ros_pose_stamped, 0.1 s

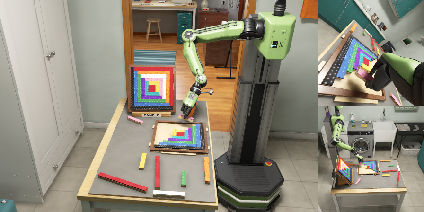R 360 -523 85, 2 -30 -95, 92 -37 13, 8, tips 15 29 124, 15 61 125, 7 44 63, -10 43 56. Base. Camera 1852 -629 946, -88 -3 -47, -3 100 0
pose: {position: {x: 0.3597, y: -0.5235, z: 0.0846}, orientation: {x: 0.825, y: 0.545, z: -0.074, w: 0.131}}
gripper: {position: 0.0080}
thumb: {thumb_x: 0.0151, thumb_y: 0.0294, thumb_z: 0.1240}
index: {index_x: 0.0155, index_y: 0.0605, index_z: 0.1252}
middle: {middle_x: 0.0065, middle_y: 0.0443, middle_z: 0.0631}
ring: {ring_x: -0.0099, ring_y: 0.0428, ring_z: 0.0557}
base: {forward: 0.0000, left: 0.0000, turn_left: 0.000}

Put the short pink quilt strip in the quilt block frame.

pose: {position: {x: 0.3841, y: -0.5460, z: 0.0766}, orientation: {x: 0.773, y: 0.619, z: -0.039, w: 0.131}}
gripper: {position: 0.0000}
thumb: {thumb_x: 0.0170, thumb_y: 0.0464, thumb_z: 0.1190}
index: {index_x: 0.0179, index_y: 0.0449, index_z: 0.1197}
middle: {middle_x: 0.0065, middle_y: 0.0448, middle_z: 0.0629}
